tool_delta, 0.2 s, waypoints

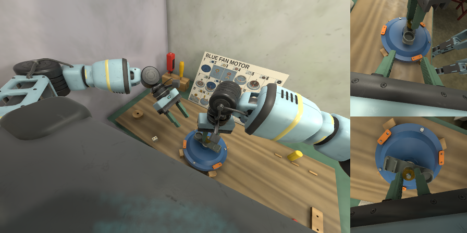R 133 434 250, -1 100 -1, -100 0 9, 25. L 28 410 326, 60 66 -46, -60 -1 -80, 54. Base. Camera 577, 0 77 64, 100 0 0

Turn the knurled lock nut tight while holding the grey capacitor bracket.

R498499501500499555496 L502499523500518499500 B500500500
